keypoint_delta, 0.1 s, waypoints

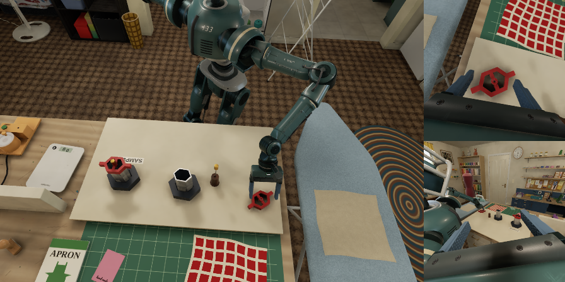R -343 464 1056, 42 12 -90, -87 -24 -43, 110. L 216 892 334, -1 82 -57, -100 1 4, 87. Base. Camera 980, 1 84 55, 100 -2 0

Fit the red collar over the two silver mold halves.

R500501500 L498513500499500500499499499 B499500500
